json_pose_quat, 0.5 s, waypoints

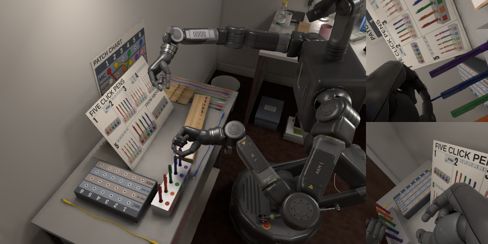R 629 92 1058, -44 72 -53, 89 42 -17, 4, tips 15 33 124, 16 61 125, 6 43 75, -10 40 66, -21 39 60. L 555 323 955, 68 68 -27, -70 71 3, 0, tips 18 -39 107, 19 -52 108, 6 -45 65, -10 -43 57, -22 -41 52. Base. Camera 441 916 1695, 10 -71 -70, -99 -14 0
{"right": {"position": [0.629, 0.092, 1.058], "rotation": [0.442, -0.505, -0.716, -0.194], "gripper": 0.004, "thumb": [0.015, 0.033, 0.124], "index": [0.016, 0.061, 0.125], "middle": [0.006, 0.043, 0.075], "ring": [-0.010, 0.040, 0.066], "little": [-0.021, 0.039, 0.060]}, "left": {"position": [0.555, 0.323, 0.955], "rotation": [0.556, -0.295, 0.739, 0.240], "gripper": 0.000, "thumb": [0.018, -0.039, 0.107], "index": [0.019, -0.052, 0.108], "middle": [0.006, -0.045, 0.065], "ring": [-0.010, -0.043, 0.057], "little": [-0.022, -0.041, 0.052]}, "base": [0.000, 0.000, 0.000]}

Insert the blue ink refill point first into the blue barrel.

{"right": {"rotation": [0.442, -0.504, -0.716, -0.195], "little": [-0.021, 0.039, 0.059]}, "left": {"position": [0.555, 0.323, 0.947], "rotation": [0.555, -0.297, 0.740, 0.237], "thumb": [0.018, -0.043, 0.105], "index": [0.020, -0.048, 0.106], "middle": [0.006, -0.044, 0.065], "little": [-0.021, -0.041, 0.052]}, "base": [0.000, 0.000, -0.001]}
